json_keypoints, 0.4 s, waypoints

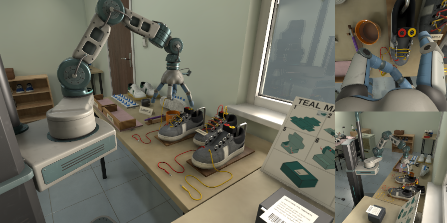R 513 -87 170, -1 0 -100, -93 -37 1, 0, tips 0 -7 128, 97 0 156, 0 8 129, -97 0 156. Base. Camera -229 -583 456, 77 54 -35, 58 -82 0
{"arm": {"points": [514.4, -87.7, 289.8, 522.3, -83.4, 169.7, 503.8, -90.8, 169.9], "thumb": [0.0, -7.2, 127.5], "index": [96.8, 0.0, 156.0], "middle": [0.0, 7.6, 128.5], "ring": [-97.1, 0.0, 155.7]}, "base": [0.0, 0.0, 0.000]}

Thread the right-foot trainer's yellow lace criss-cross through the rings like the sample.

{"arm": {"points": [548.3, -152.6, 272.8, 557.4, -154.1, 152.7, 537.8, -150.1, 152.9], "thumb": [0.0, 0.8, 119.6], "index": [96.9, 0.0, 155.9], "middle": [0.0, -5.4, 114.6], "ring": [-97.2, 0.0, 155.7]}}
